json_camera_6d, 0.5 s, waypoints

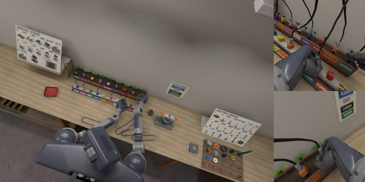R 37 28 1590, -36 -48 80, 92 -33 22, 8, tips 18 30 107, 18 64 107, 7 43 71, -10 41 62, -21 39 58. L -101 109 1586, 63 -14 76, 49 84 -25, 0, tips 20 -45 99, 19 -51 109, 7 -46 62, -10 -43 56, -22 -42 51. Base. Camera 1471, 15 -51 -85
{"right": {"position": [0.037, 0.028, 1.590], "rotation": [-0.160, -0.812, -0.561, 0.919, -0.330, 0.215], "gripper": 0.008, "thumb": [0.018, 0.030, 0.107], "index": [0.018, 0.064, 0.107], "middle": [0.007, 0.043, 0.071], "ring": [-0.010, 0.041, 0.062], "little": [-0.021, 0.039, 0.058]}, "left": {"position": [-0.101, 0.109, 1.586], "rotation": [0.599, -0.529, -0.600, 0.489, 0.836, -0.249], "gripper": 0.000, "thumb": [0.020, -0.045, 0.099], "index": [0.019, -0.051, 0.109], "middle": [0.007, -0.046, 0.062], "ring": [-0.010, -0.043, 0.056], "little": [-0.022, -0.042, 0.051]}, "base": [0.000, 0.000, 0.000]}

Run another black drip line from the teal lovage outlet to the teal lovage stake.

{"right": {"position": [0.037, 0.026, 1.590], "rotation": [-0.160, -0.811, -0.563, 0.919, -0.331, 0.215], "gripper": 0.012, "thumb": [0.017, 0.027, 0.107], "index": [0.017, 0.066, 0.107], "middle": [0.006, 0.044, 0.077], "ring": [-0.010, 0.041, 0.066], "little": [-0.021, 0.039, 0.060]}, "left": {"position": [-0.110, 0.113, 1.594], "rotation": [0.588, -0.547, -0.596, 0.504, 0.824, -0.259], "gripper": 0.000, "thumb": [0.020, -0.058, 0.094], "index": [0.024, -0.031, 0.090], "middle": [0.007, -0.045, 0.063], "ring": [-0.011, -0.044, 0.055], "little": [-0.022, -0.042, 0.051]}, "base": [0.000, 0.000, 0.001]}
